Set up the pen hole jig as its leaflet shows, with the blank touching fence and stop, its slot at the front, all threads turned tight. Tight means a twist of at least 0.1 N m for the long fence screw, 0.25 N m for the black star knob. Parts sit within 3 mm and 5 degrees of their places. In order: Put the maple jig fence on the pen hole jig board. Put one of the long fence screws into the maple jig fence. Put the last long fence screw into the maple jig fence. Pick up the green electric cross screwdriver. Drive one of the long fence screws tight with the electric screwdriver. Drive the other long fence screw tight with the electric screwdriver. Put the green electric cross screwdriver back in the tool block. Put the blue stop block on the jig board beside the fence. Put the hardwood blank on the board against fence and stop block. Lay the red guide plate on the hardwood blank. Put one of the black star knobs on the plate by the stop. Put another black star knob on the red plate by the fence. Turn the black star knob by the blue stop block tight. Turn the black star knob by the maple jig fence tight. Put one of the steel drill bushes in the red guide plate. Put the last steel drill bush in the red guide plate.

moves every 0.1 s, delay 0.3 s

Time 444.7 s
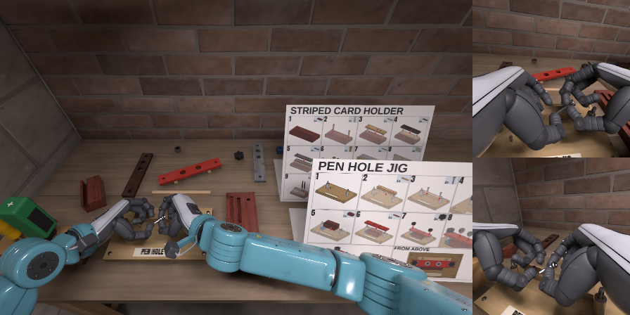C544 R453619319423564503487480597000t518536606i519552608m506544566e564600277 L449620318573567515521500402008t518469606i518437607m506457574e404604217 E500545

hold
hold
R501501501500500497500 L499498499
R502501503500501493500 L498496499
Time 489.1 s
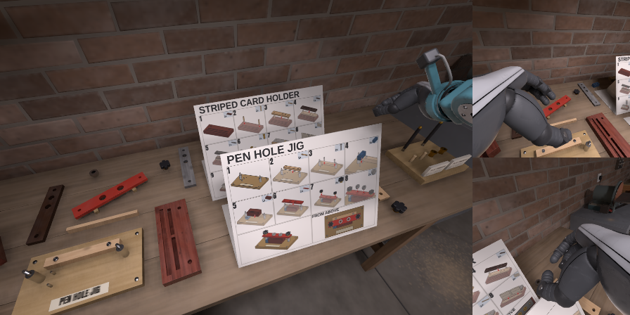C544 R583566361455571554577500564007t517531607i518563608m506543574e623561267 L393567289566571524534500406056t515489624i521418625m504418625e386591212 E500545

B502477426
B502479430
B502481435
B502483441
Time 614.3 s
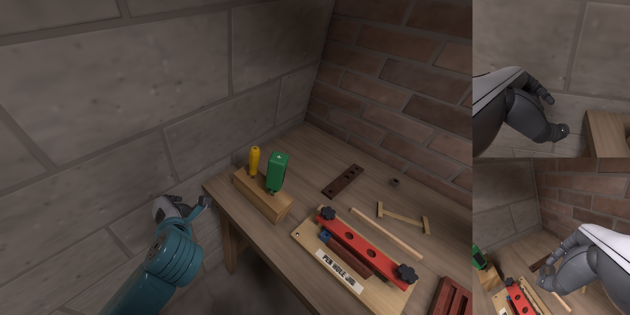C544 R604564292434571524534500594010t515529624i515566625m507544566e619575201 L468616328530571564591500457025t515481624i515425625m506457574e430614240 E500545

R478538514
R477539513
R477538513
R477538514
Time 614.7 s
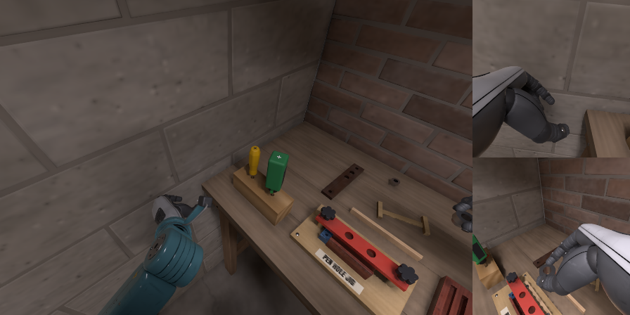C544 R595580298433571524534500594010t515529624i515566625m507544566e615580199 L468616328530571564591500457025t515481624i515425625m506457574e430614240 E500545

R478538514
R478539514
R478539514
R478538514
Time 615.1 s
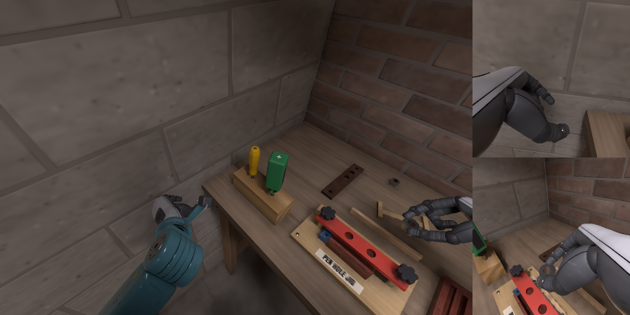C544 R585596304433571524534500594010t515529624i515566625m507544566e611585199 L468616328530571564591500457025t515481624i515425625m506457574e430614240 E500545

R479536513
R484529510
R489519506
R494509503
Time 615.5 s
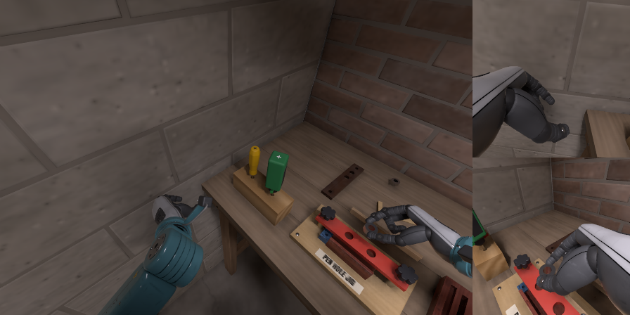C544 R576613309433571524534500594010t515529624i515566625m507544566e606592203 L468616328530571564591500458025t515481624i515425625m506457574e430614240 E500545

R498503501
hold
hold
hold
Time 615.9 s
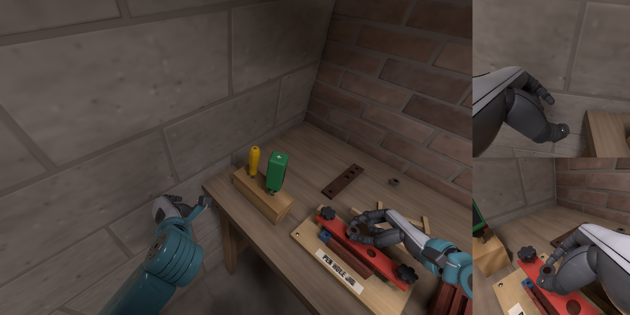C544 R571620312434571524534500594010t515529624i515566625m507544566e602596205 L468616328530570564591500457025t515481624i515425625m506457574e430614240 E500545

hold
R502499499
hold
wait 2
R499502500
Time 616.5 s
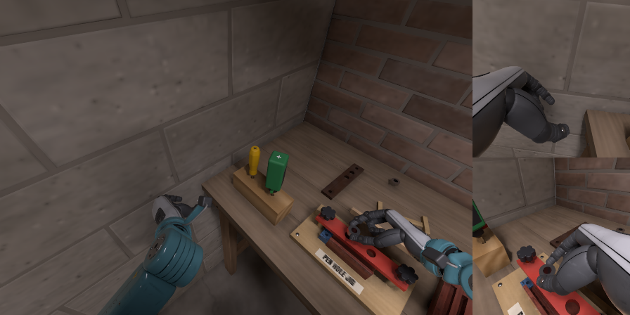C544 R572620312434571524534500594010t515529624i515566625m507544566e602596205 L468616328530571564591500457025t515481624i515425625m506457574e430614240 E500545

R499503500
R498505501501500500500
R498505501
R499505500
R500505500
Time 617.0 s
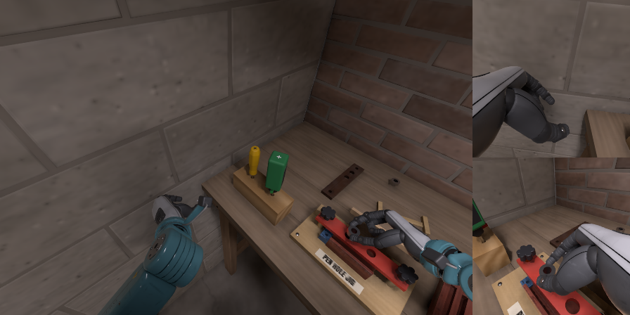C544 R572620312434571524534500594010t515529624i515566625m507544566e602596205 L468616328530571564591500457025t515481624i515425625m506457574e430614240 E500545

R500504500
R500502500
hold
hold
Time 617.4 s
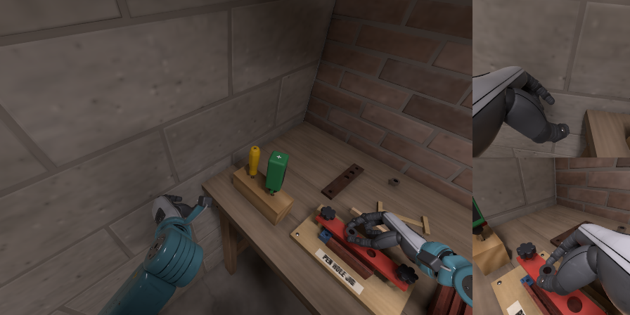C544 R571622312434571525534499594010t515529624i515566625m507544566e601597205 L468616328530571564591500457025t515481624i515425625m506457574e430614240 E500545

hold
hold
hold
hold
hold
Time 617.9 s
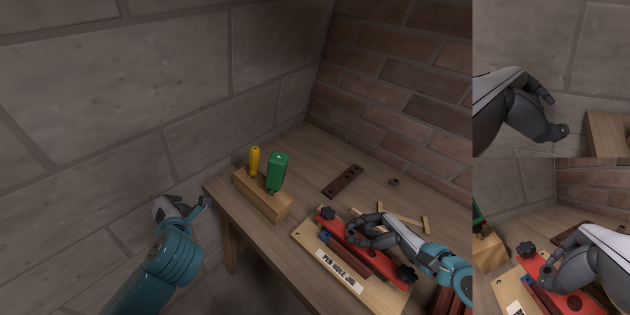C544 R571623312434571525534499594010t515529624i515566625m507544566e601597205 L468616328530571564591500457025t515481624i515425625m506457574e430614240 E500545

hold
R500501500
R500503500
R500503500
R500503500t500504499i501495499
Rt500501500i500498500
Rt500499500i500501500
Ri500501500
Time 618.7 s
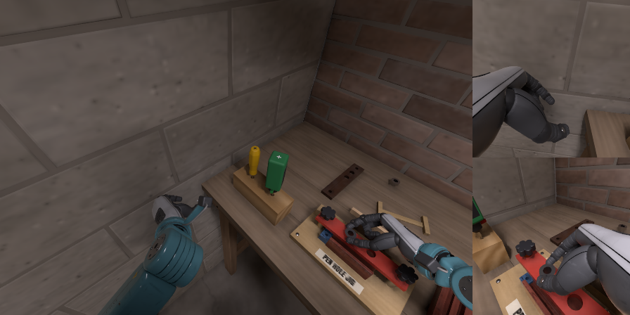C544 R571624312434570525534499594010t515529624i515566625m507544566e601597205 L468616328530571564591500457025t515481624i515425625m506457574e430614240 E500545

Rt499497500i500502500
Rt499497500i500502500
Rt499492500i500506500m500500501
Rt500494500i500506500m500501503
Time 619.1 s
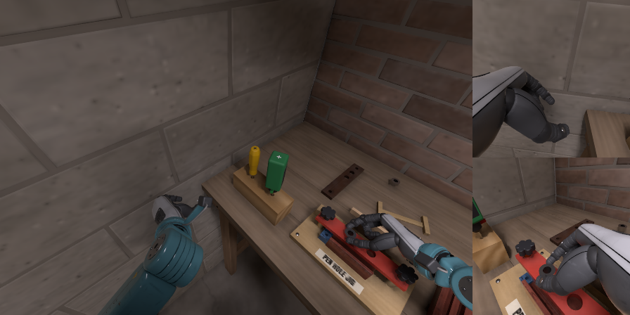C544 R571624312434570525534499594012t516529624i515567626m507544566e601597205 L468616329530571564591500457025t515481624i515425625m506457574e430614240 E500545

Rt500496500i500507500m500500506
Rt500499500m500500506
Ri500501500
Ri500498500m500500502
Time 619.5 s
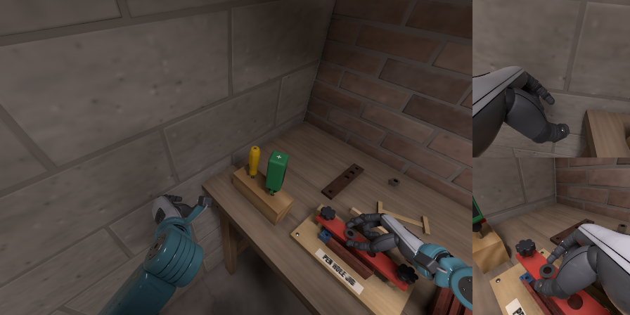C544 R571624312434570525534499594021t515522624i515572625m507544568e601597205 L468616329530570564591500457025t515481624i515425625m506457574e430614240 E500545

Ri500497500m500500502
R500499500
hold
R500499500
hold
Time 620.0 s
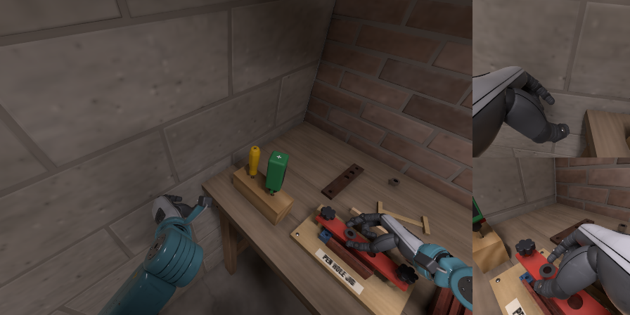C544 R571624312434571525534499594022t515521624i515573625m507544574e601597205 L468616328530570564591500457025t515481624i515425625m506457574e430614240 E500545

hold
R501494500
R502487499t500497500i500503500
R506477500500501501500t500492500i500508500
R511471501500503500500i500507500
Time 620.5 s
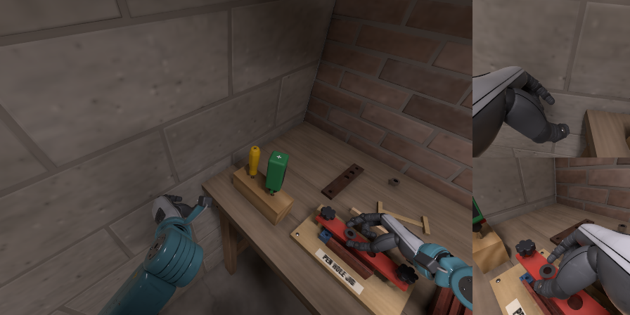C544 R571624312434571525534499594021t515521624i515572625m507544574e601597205 L468616328530571564591500457025t515481624i515425625m506457574e430614240 E500545

R518474507500509500500
R526482514500515500500
R530490518500518501500
R530495518500518500500
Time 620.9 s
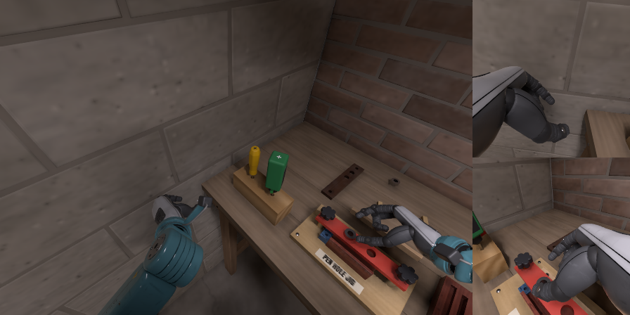C544 R575614312435571527537499593031t515515624i515579625m507544575e603595205 L468616329530570564590500457025t515481624i515425625m506457574e430614240 E500545

R529498518500518500500
R529499519500519500500
R529501519500519500500
R529504519500519500500
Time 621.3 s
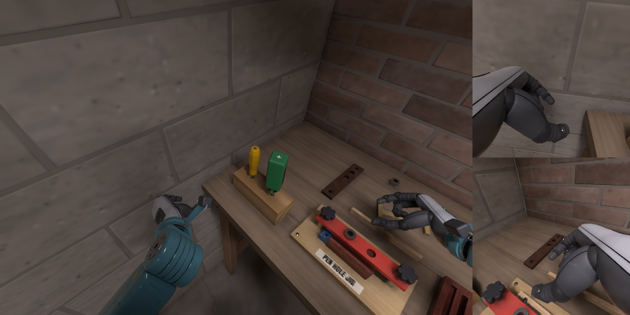C544 R587610320443570543559499580033t515514624i515579625m507544575e600599209 L468616328530571564591500457025t515481624i515425625m506457574e430614240 E500545

R528506519500519500500
R528508519500519499500
R528509519500519499500
R528511519499519500500
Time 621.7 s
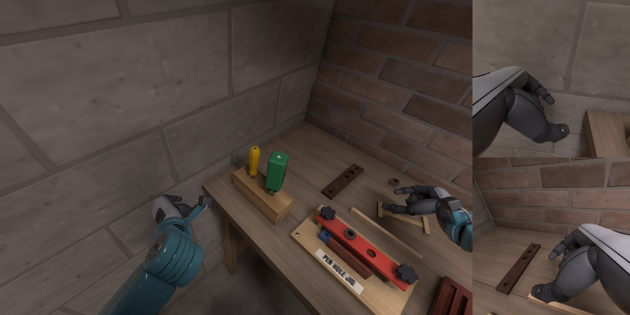C544 R600611329456570557579500561033t515514624i515579625m507544575e595605217 L468616328530571564591500457025t515481624i515425625m506457574e430614240 E500545

R528512519499519500500
R528513519500519500500
R529514520500519499500
R529514520500519499500e487501532
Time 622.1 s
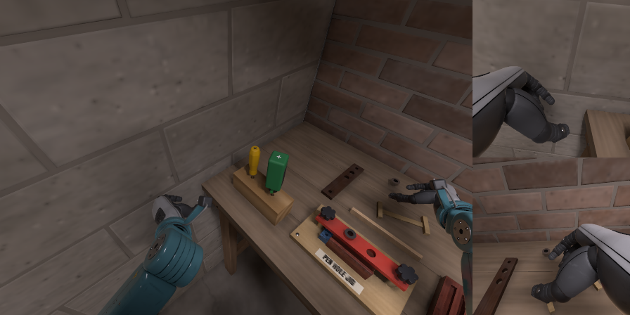C544 R613615337473570566593501538033t515514624i515580625m507544575e588610229 L468616328530571564591500457025t515481624i515425625m506457574e430614240 E500545

R528515520500518500500
R526515518500517500500e494496531
R520512515500514499500e498495524
R513508510500510499500e503496515
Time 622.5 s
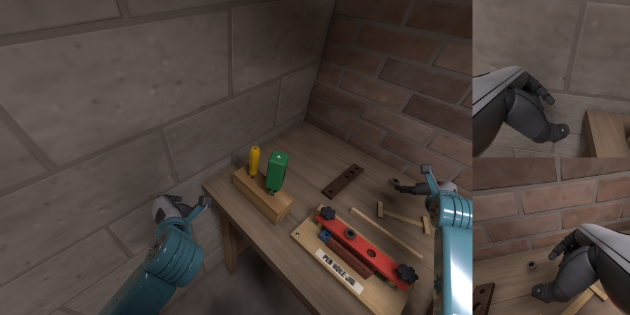C544 R626621345491570571599501512033t515514624i515580625m507544575e581611242 L468616328530571564591500457025t515481624i515425625m506457574e430614240 E500545

R507504504e504497507
R503501501
hold
hold
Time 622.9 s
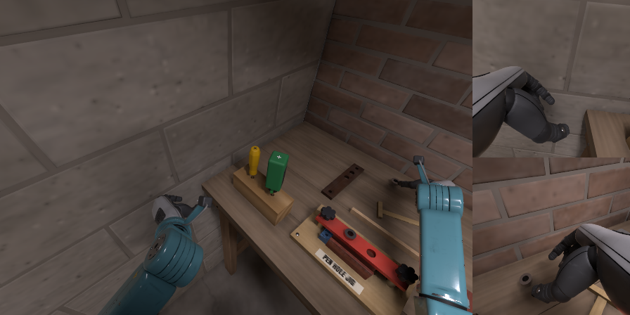C544 R634625351504570571600500494033t515514624i515580625m507544575e581609252 L468616328530571564591500457025t515481624i515425625m506457574e430614240 E500545

R500504503t500502500i500499500
R501508508t500507500i500495500m500500498
R502514514500501500500t500503500i500498500m499500500
R502519519t500503500i500498500
R501521520t501500500m500500501
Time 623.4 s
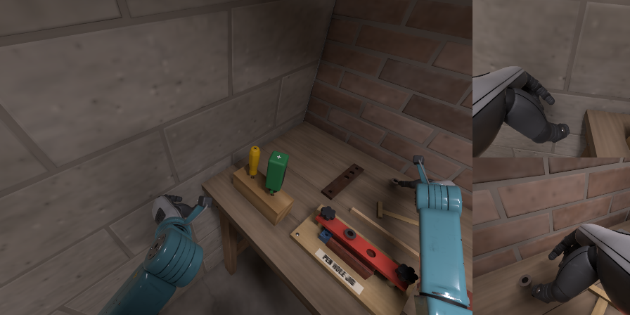C544 R634626352504570571600500494033t515514624i515579625m507544575e581609252 L468616329530570564591500457025t515481624i515425625m506457574e430614240 E500545

R501519519t501500500i500499500
R501516517t500499500
R501513514t500502500i500497500
R501509509t500505500i500495500
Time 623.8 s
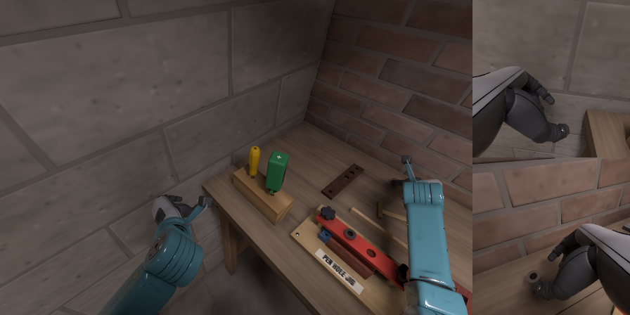C544 R635633359505570571600500493027t515518624i515577626m506544574e580607259 L468616328530571564591500457025t515481624i515425625m506457574e430614240 E500545

R500505505499500500500i500495500
R500502502t500505500i500495500
Rt500504500i500495500
Rt500504500i500494500
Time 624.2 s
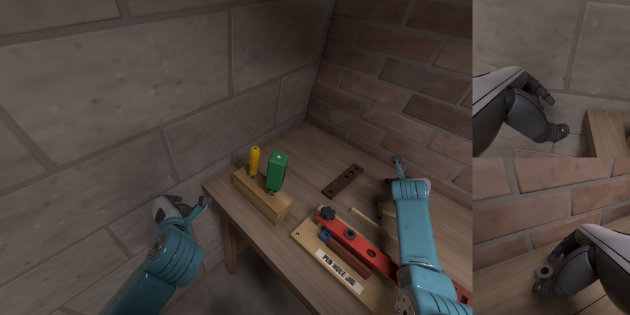C544 R635639364505570571600500493024t516520625i515574626m506544574e580605265 L468616328530571564591500457025t515481624i515425625m506457574e430614240 E500545

Rt500505500i500494500
Rt500505500i500494500
Rt499502500i499499500
Rt499503499i500495499m500500499
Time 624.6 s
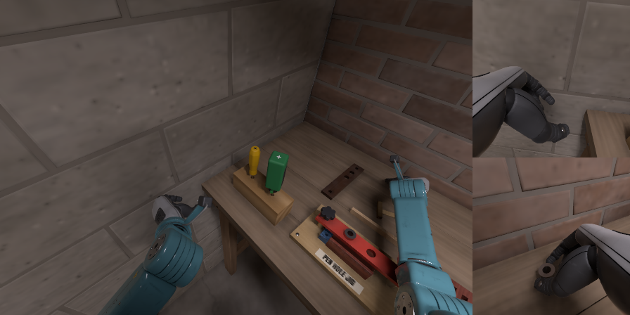C544 R635639365505571570600500493015t516525625i515567626m506544574e580605266 L468616329530571564591500457025t515481624i515425625m506457574e430614240 E500545

Rt500505498i501494498m500500497
Rt500507498i501492498
Rm500500497
Rm500500497
Rm500500497
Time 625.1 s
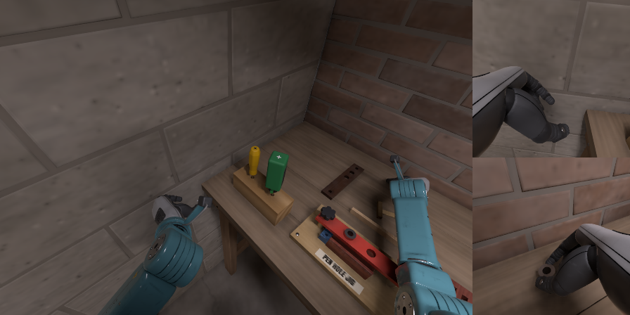C544 R635639365505571570600500493012t515527624i515564626m506544573e580605265 L468616329530571564591500457025t515481624i515425625m506457574e430614240 E500545

hold
Rt501507499m500500497
hold
R500497500
R500490500
R498479500500498500500
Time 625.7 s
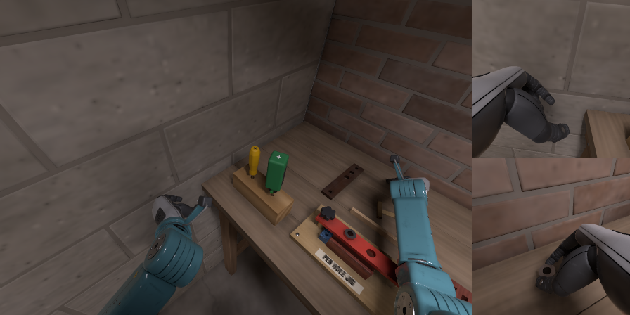C544 R635639365505571570600500493012t515527624i515564626m507544567e580605266 L468616329530571564591500457025t515481624i515425625m506457574e430614240 E500545

R493467500500495500500e508501493
R486461499500490500500
R479460498500485500500
R475466494500481500500
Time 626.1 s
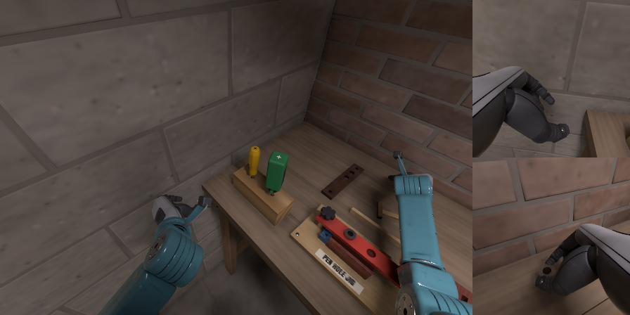C544 R635633365503571571600500495012t515527625i515564626m507544567e580605265 L468616328530571564591500457025t515481624i515425625m506457574e430614240 E500545

R474476486500480500500
R473485477500480501500
R473491470500480501500
R473495466500480500500
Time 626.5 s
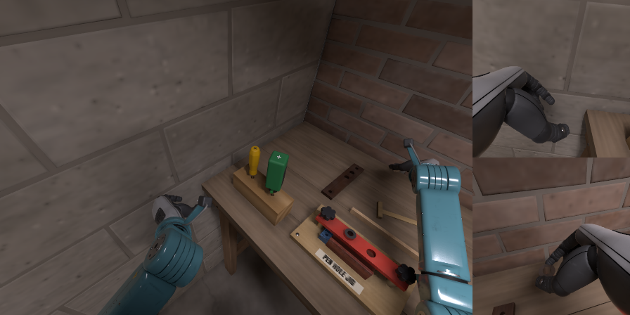C544 R625618363488571570599500517012t515527625i515564626m507544567e585606259 L468616328530570564590500457025t515481624i515425625m506457574e430614240 E500545

R474499463500480500500e520498453
R474501462500481501500e519495452
R475502462500482501500
R476504463500482501500
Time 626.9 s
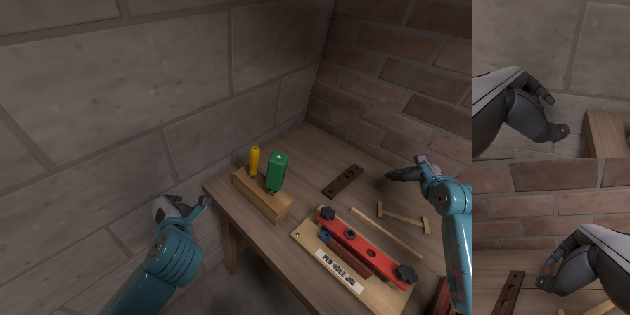C544 R612615348467571562588500547012t515527625i515564626m507544567e593607239 L468616329530570564590500457025t515481624i515425625m506457574e430614240 E500545

R477505463500482501500
R477505463500483500500
R478505463500483500500
R477505464500483501500
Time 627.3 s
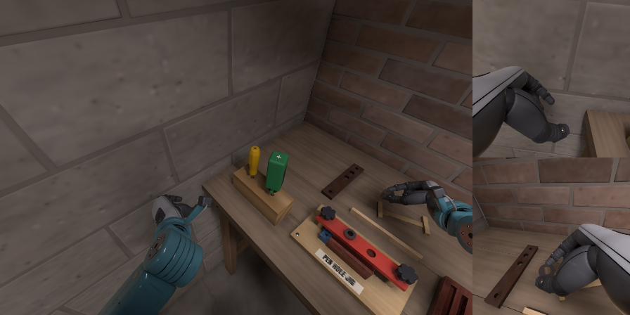C544 R602616334454571553576500565012t515527625i515564626m507544567e597605225 L468616329530570564590500457025t515481624i515425625m506457574e430614240 E500545

R477505464500484501500
R477505464500484501500
R477505464500484500500
R481504469500486500500
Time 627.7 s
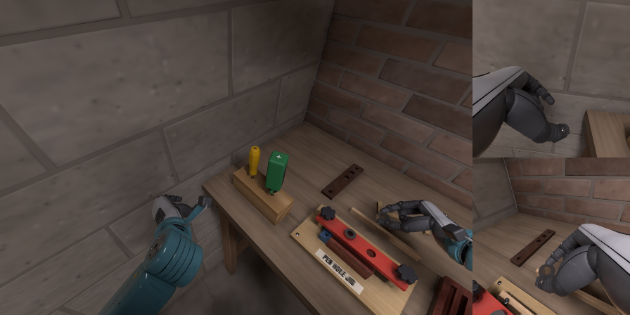C544 R591618318442571541558500582012t515527625i515564626m507544567e602598208 L468616329530570564590500457025t515481624i515425625m506457574e430614240 E500545

R486503478500489500500
R491502487500493501500
hold
hold
